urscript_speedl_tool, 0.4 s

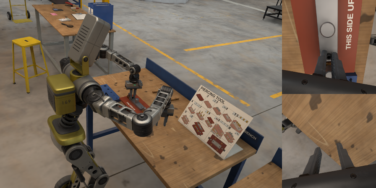R 200 840 1094, 0 100 0, 100 0 6, 35. L 35 906 1461, 2 100 -5, -95 0 -30, 12. Base. Camera 1032, 5 51 86, 99 -10 0

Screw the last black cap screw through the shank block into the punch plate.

speedl(in_tool([0.000, 0.000, 0.000, 0.00, 0.00, 0.00]), a=5) # right
rq_move(173) # right
speedl(in_tool([0.001, 0.001, 0.000, -0.08, -0.01, 2.15]), a=5) # left
rq_move(255) # left
set_base([0.000, 0.000, 0.000])
